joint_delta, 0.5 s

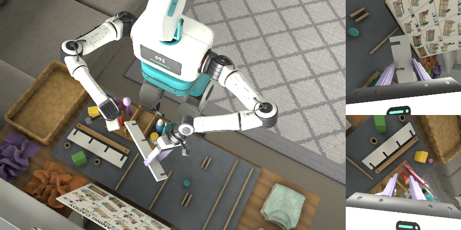R joints 106 14 -99 83 -67 103 -67, 427 -83 180, -21 -20 -96, -68 -67 29, 40. L joints 121 58 -123 125 -104 46 -47, 498 166 161, 51 -31 -80, 69 -42 60, 59. Torso joints 289. Base. Camera 904 443 1583, -40 -20 -89, -49 87 3

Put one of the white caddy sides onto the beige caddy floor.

R492360466207680575755500 L511597502581468434428488 T499 B500500500
